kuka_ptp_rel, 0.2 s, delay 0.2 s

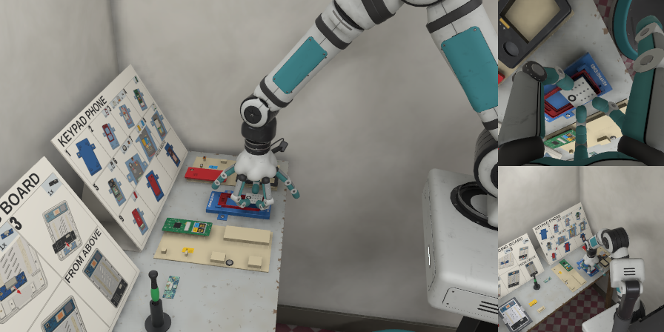R joints 9 31 113 0 35 -109, 540 -74 789, 0 0 -100, -18 98 0, 38, tips 0 -30 133, 103 -34 137, 15 21 132, -15 21 132, -103 -34 137. Torso joints 598. Camera 332 740 1439, 22 -81 -55, -95 -29 5

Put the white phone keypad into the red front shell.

PTP_REL {A1 0.02, A2 0.31, A3 0.05, A4 -0.01, A5 -0.35, A6 -0.02}
GRIP(34.2)
